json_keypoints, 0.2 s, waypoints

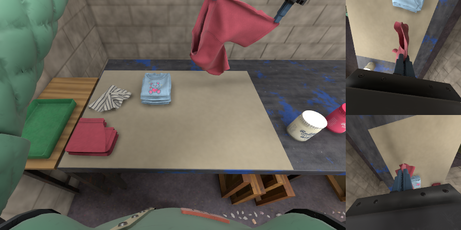R 885 -465 1253, 0 24 -97, -100 1 0, 3. L 889 -173 1335, 0 -1 -100, 100 -1 0, 3. Base. Head 0 52. Camera 142 -6 1520, 61 0 -79, 0 -100 0
{"right": {"points": [884.9, -494.6, 1369.1, 896.2, -465.6, 1252.6, 873.6, -465.4, 1252.7]}, "left": {"points": [888.8, -171.2, 1455.2, 900.3, -173.0, 1335.2, 876.9, -172.8, 1335.2]}, "base": [0.0, 0.0, 0.000], "head": [-0.001, 0.899]}

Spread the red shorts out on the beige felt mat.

{"right": {"points": [905.3, -501.2, 1364.8, 918.2, -472.6, 1248.3, 893.2, -472.4, 1248.3]}, "left": {"points": [908.3, -176.7, 1462.1, 921.5, -178.1, 1342.1, 895.7, -177.8, 1342.1]}, "base": [-0.2, -0.3, 0.000]}
